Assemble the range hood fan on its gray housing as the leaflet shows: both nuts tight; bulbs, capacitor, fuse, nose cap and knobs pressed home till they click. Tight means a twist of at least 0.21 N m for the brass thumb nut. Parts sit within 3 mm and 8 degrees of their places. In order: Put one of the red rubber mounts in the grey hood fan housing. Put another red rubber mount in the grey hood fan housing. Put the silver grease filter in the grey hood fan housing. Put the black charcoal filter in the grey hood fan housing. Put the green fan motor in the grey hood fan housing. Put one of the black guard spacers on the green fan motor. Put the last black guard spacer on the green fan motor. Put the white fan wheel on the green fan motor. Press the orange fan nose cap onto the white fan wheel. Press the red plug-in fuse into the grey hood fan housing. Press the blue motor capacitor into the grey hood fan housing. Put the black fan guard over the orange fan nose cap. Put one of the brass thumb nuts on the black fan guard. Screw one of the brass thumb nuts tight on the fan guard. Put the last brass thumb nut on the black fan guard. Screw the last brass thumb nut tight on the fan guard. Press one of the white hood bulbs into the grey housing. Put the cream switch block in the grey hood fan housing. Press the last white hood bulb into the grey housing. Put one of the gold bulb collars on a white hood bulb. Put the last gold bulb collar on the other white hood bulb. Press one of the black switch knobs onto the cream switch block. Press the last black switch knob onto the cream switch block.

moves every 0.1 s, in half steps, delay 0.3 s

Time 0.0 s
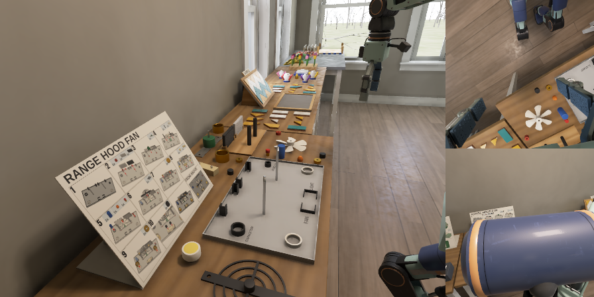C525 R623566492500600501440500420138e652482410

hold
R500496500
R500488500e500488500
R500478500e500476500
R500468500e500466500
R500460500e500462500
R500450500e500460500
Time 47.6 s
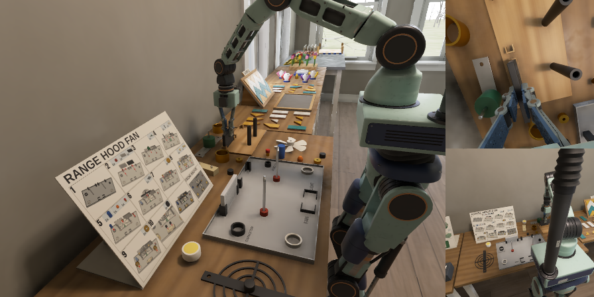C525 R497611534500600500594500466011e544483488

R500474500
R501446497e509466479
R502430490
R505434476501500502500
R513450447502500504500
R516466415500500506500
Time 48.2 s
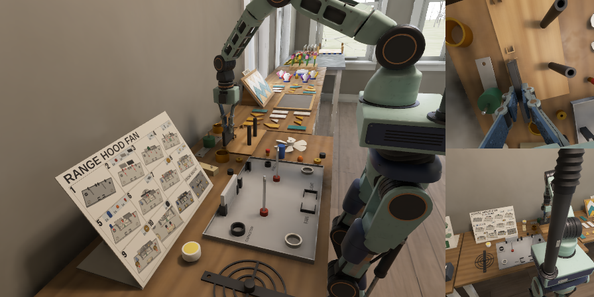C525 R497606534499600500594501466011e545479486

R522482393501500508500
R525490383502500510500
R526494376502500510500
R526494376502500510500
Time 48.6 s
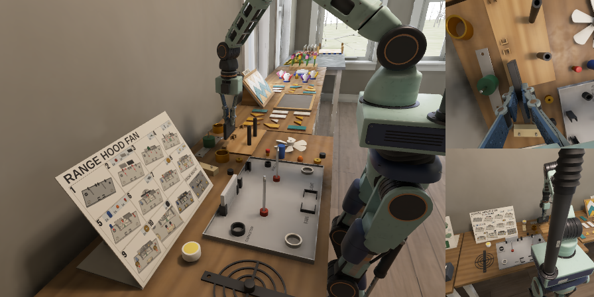C525 R499595522496600501594505466011e550466477

R526494376500500511500
R525494379500500511500
R527494378502500510500
R525498383501498508500
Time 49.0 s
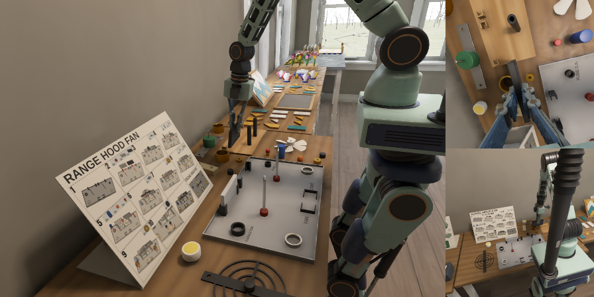C525 R505593496487599504593513466011e557453465

R520512407500498506500
R514528431500500506500
R507538460
R504538483
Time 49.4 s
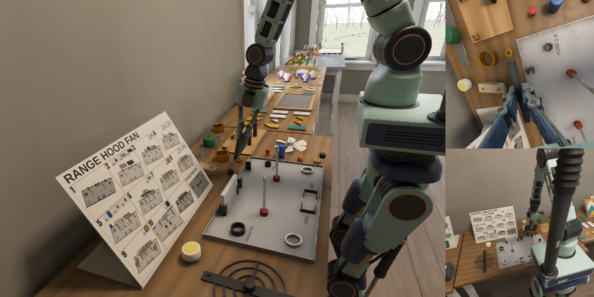C525 R511592470479598505592522467011e564446452

R500524496498500501500
hold
hold
hold
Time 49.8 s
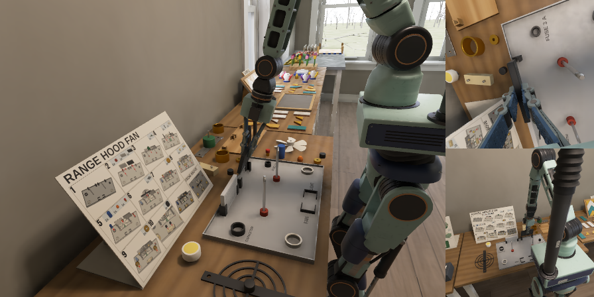C525 R513599460476597506591524467011e559449449

R500502500
R500504500
R500508500
R500510500499500503500
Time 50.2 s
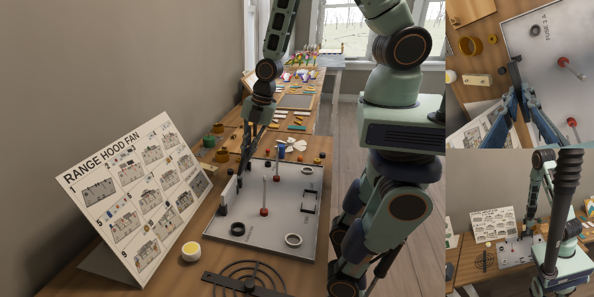C525 R513600460476597505591525467011e558450451

R500510500
R503506501
R501502502
R501500502502500499500
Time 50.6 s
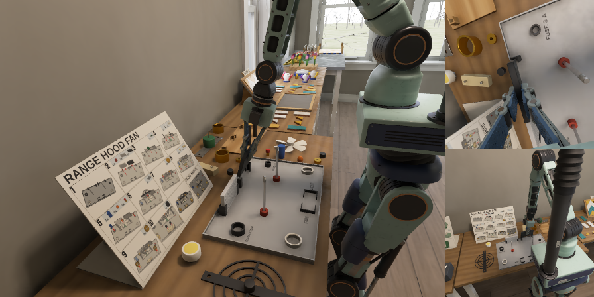C525 R513602460475597505591525467011e557451452

R500502500506502498500
R498502496506502498500
R501502497
R500500500500500494500
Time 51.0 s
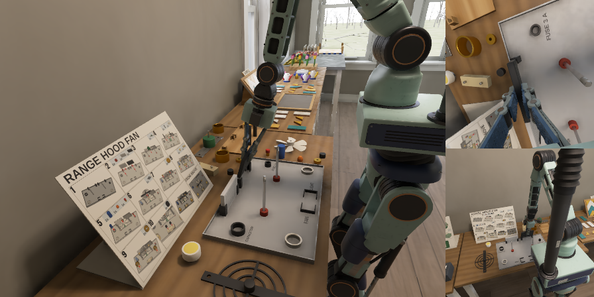C525 R513603460475597505591525467011e556451453

R496500502496500486500
R492500501495500483500e488510477
R492502501493500483500e484514478
R492502501493500483500e482516484
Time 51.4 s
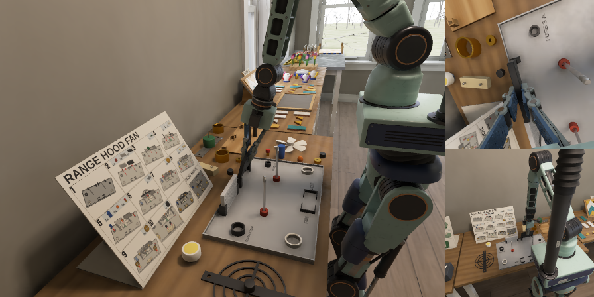C525 R513603460478597507591524467011e555452448

R493502503496500484500
R493504503497500488500
R494508502496500491500
R496510502
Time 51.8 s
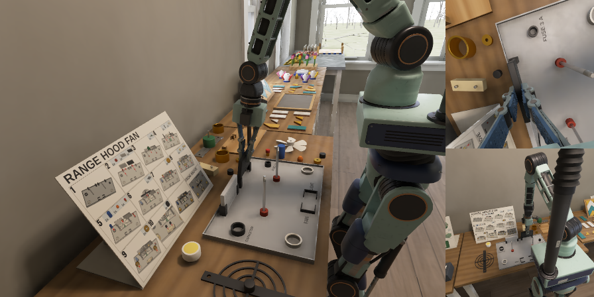C525 R511603460491600502594509466011e552455443

R498510501
R498510501
R500510500
R498510501
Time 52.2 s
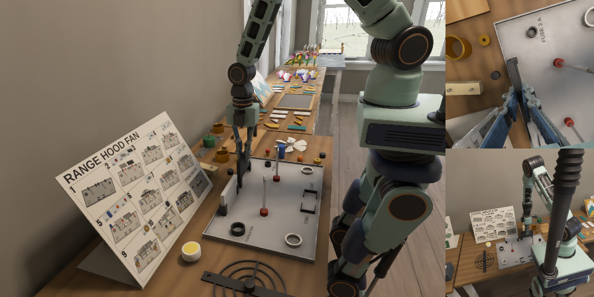C525 R510605461499600500594501466011e549458443

R500510500
R500510500
R500510500
R500510500
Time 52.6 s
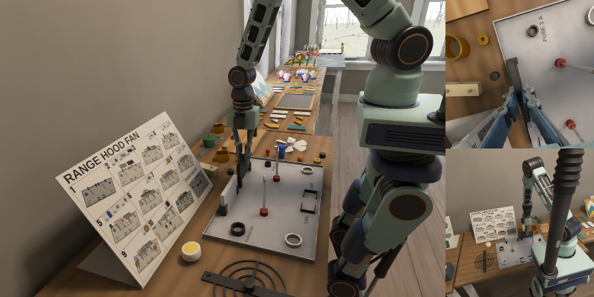C525 R510607461499600500594501466011e547460444

R500510500
R500510500
R500510500
hold
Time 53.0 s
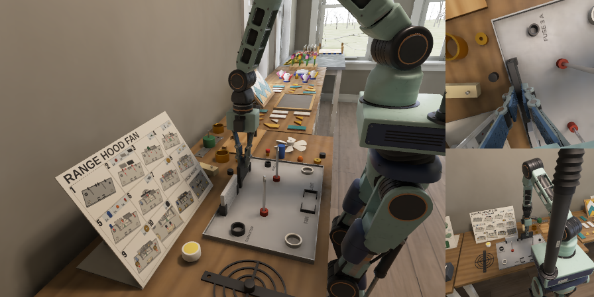C525 R510610461499600500594501466011e546461444

hold
hold
R500500500500500500511
hold
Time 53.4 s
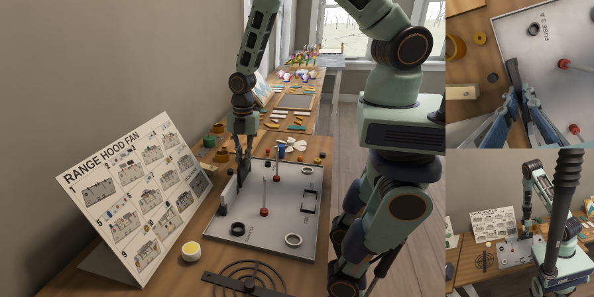C525 R510612461499600500594501466011e545462445

hold
hold
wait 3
R500482500
R500456500
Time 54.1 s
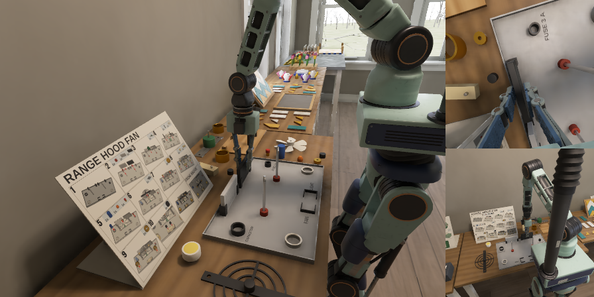C525 R510612461499600500594501466022e545462445

R500432500
R501416502
R492422516499510498500e543462484
R481440538499522498540e523480493
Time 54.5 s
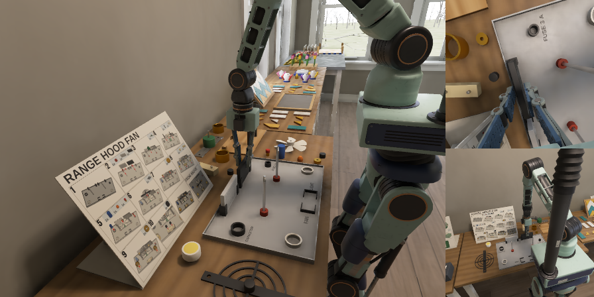C525 R510607461498600500594501466022e548459444

R468462568499536498540
R456478597500550500540
R449486612500560500540
R448490613501562497500
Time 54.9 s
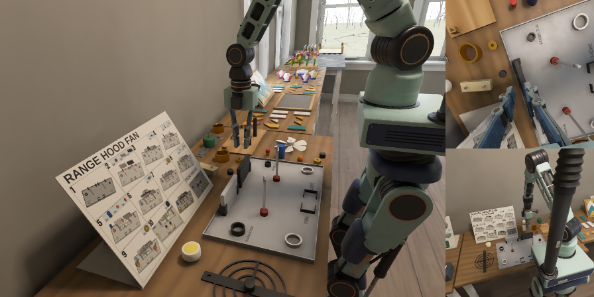C525 R508591465499600500591501458023e556451441

R447490616502564499500
R445490618501564502500e453556539
R448488615501562502500
R447488617501562502500
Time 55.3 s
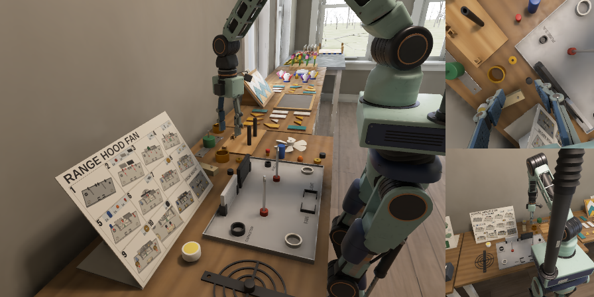C525 R498587487500600500566500425072e549458448

R448490613501562502500
R449492612501560502500
R456504597503552501500
R465524571501538502500
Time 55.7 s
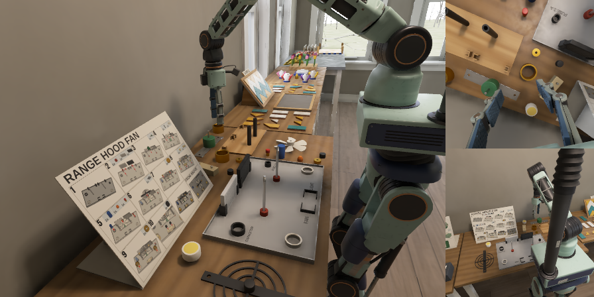C525 R486584512500600500524500403072e540471458

R477546544501524502500
R491568519
R495570504
R497556499
